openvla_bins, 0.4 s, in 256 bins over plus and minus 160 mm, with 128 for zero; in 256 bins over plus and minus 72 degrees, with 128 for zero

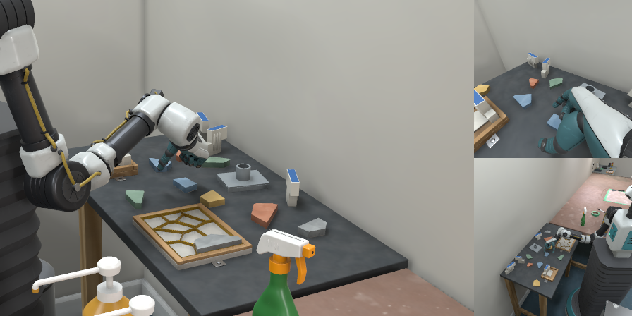R -148 8 1882, -46 60 66, 68 -24 69, 45, tips 15 6 125, 15 87 126, 6 44 74, -10 40 66, -21 39 60. Camera 764, 4 -93 -36

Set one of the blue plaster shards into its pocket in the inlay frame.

109 106 187 131 87 115 118 128 128 128 128 128 128 128 128 128 128 128 128 128 128 128
